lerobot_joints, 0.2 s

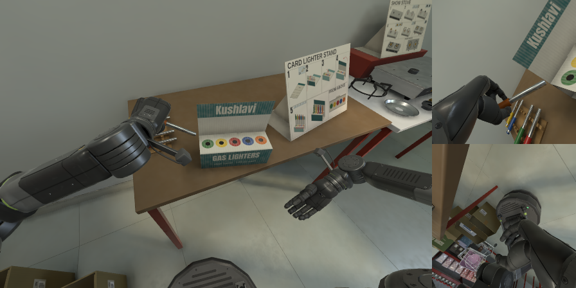R joints 36 86 -66 96 143 -73 53, 277 -314 -22, -29 95 8, 4 10 -99, 29, tips 15 25 125, 21 69 126, 4 69 125, -13 69 121, -27 72 109. L joints 73 31 -65 127 12 -87 45, 526 50 171, 60 9 -80, -74 44 -51, 5, tips 15 -33 124, 16 -62 124, 7 -45 63, -10 -43 56, -22 -42 51. Torso joints 207. Base. Camera 137 -20 490, 64 -16 -75, -21 -98 3
{"right_j1.pos": 35.9, "right_j2.pos": 85.6, "right_j3.pos": -65.5, "right_j4.pos": 96.5, "right_j5.pos": 142.6, "right_j6.pos": -72.8, "right_j7.pos": 53.5, "right_grip.pos": 31, "right_thumb_x.pos": 14.8, "right_thumb_y.pos": 24.6, "right_thumb_z.pos": 124.5, "right_index_x.pos": 21.3, "right_index_y.pos": 69.2, "right_index_z.pos": 125.5, "right_middle_x.pos": 3.6, "right_middle_y.pos": 68.8, "right_middle_z.pos": 125.0, "right_ring_x.pos": -12.9, "right_ring_y.pos": 69.2, "right_ring_z.pos": 121.2, "right_little_x.pos": -27.3, "right_little_y.pos": 71.7, "right_little_z.pos": 108.9, "left_j1.pos": 73.2, "left_j2.pos": 30.6, "left_j3.pos": -65.0, "left_j4.pos": 127.1, "left_j5.pos": 12.1, "left_j6.pos": -86.8, "left_j7.pos": 45.4, "left_grip.pos": 6, "left_thumb_x.pos": 15.2, "left_thumb_y.pos": -32.7, "left_thumb_z.pos": 123.7, "left_index_x.pos": 16.3, "left_index_y.pos": -61.5, "left_index_z.pos": 124.3, "left_middle_x.pos": 6.6, "left_middle_y.pos": -44.8, "left_middle_z.pos": 62.8, "left_ring_x.pos": -10.1, "left_ring_y.pos": -43.1, "left_ring_z.pos": 55.8, "left_little_x.pos": -21.9, "left_little_y.pos": -42.1, "left_little_z.pos": 50.6, "t1.pos": 207.5, "forward.pos": 0.0, "left.pos": 0.0, "turn_left.pos": 0.0}

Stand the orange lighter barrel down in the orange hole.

{"right_j1.pos": 35.9, "right_j2.pos": 85.7, "right_j3.pos": -65.5, "right_j4.pos": 96.6, "right_j5.pos": 142.6, "right_j6.pos": -72.8, "right_j7.pos": 53.5, "right_grip.pos": 31, "right_thumb_x.pos": 14.6, "right_thumb_y.pos": 24.4, "right_thumb_z.pos": 124.5, "right_index_x.pos": 21.1, "right_index_y.pos": 70.0, "right_index_z.pos": 125.6, "right_middle_x.pos": 3.6, "right_middle_y.pos": 69.4, "right_middle_z.pos": 125.8, "right_ring_x.pos": -12.9, "right_ring_y.pos": 68.6, "right_ring_z.pos": 121.3, "right_little_x.pos": -27.4, "right_little_y.pos": 71.7, "right_little_z.pos": 108.9, "left_j1.pos": 76.2, "left_j2.pos": 23.4, "left_j3.pos": -73.2, "left_j4.pos": 130.1, "left_j5.pos": 1.1, "left_j6.pos": -88.1, "left_j7.pos": 41.0, "left_grip.pos": 0, "left_thumb_x.pos": 16.2, "left_thumb_y.pos": -43.9, "left_thumb_z.pos": 120.0, "left_index_x.pos": 17.6, "left_index_y.pos": -51.2, "left_index_z.pos": 121.1, "left_middle_x.pos": 6.6, "left_middle_y.pos": -44.8, "left_middle_z.pos": 62.8, "left_ring_x.pos": -10.4, "left_ring_y.pos": -42.6, "left_ring_z.pos": 56.0, "left_little_x.pos": -21.4, "left_little_y.pos": -41.7, "left_little_z.pos": 50.8, "t1.pos": 207.2, "forward.pos": 0.0, "left.pos": 0.0, "turn_left.pos": 0.0}
